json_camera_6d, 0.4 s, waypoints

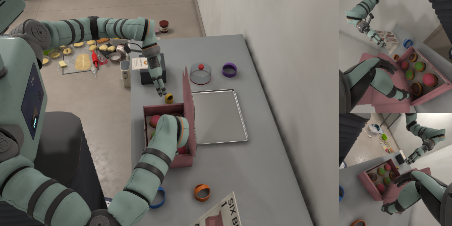R 12 91 1054, 21 64 74, -20 -71 67, 60, tips 13 3 104, 18 76 106, 3 76 105. L -37 -94 1231, 19 63 76, -27 -71 65, 60, tips 13 -3 105, 17 -75 105, 3 -75 105. Base. Camera 1880, -2 -66 -75
{"right": {"position": [0.012, 0.091, 1.054], "rotation": [-0.958, 0.287, 0.025, -0.196, -0.715, 0.671], "gripper": 0.060, "thumb": [0.013, 0.003, 0.104], "index": [0.018, 0.076, 0.106], "middle": [0.003, 0.076, 0.105]}, "left": {"position": [-0.037, -0.094, 1.231], "rotation": [-0.944, 0.327, -0.034, -0.269, -0.707, 0.654], "gripper": 0.060, "thumb": [0.013, -0.003, 0.105], "index": [0.017, -0.075, 0.105], "middle": [0.003, -0.075, 0.105]}, "base": [0.000, 0.000, 0.000]}

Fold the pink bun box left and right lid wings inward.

{"right": {"position": [0.033, 0.059, 1.064], "rotation": [-0.783, 0.600, -0.166, -0.533, -0.508, 0.677], "gripper": 0.060, "thumb": [0.013, 0.003, 0.104], "index": [0.018, 0.075, 0.106], "middle": [0.003, 0.076, 0.105]}, "left": {"position": [-0.010, -0.120, 1.237], "rotation": [-0.952, 0.069, 0.299, 0.129, -0.795, 0.592], "gripper": 0.060, "thumb": [0.013, -0.004, 0.105], "index": [0.017, -0.075, 0.105], "middle": [0.003, -0.076, 0.105]}, "base": [0.000, 0.000, 0.000]}
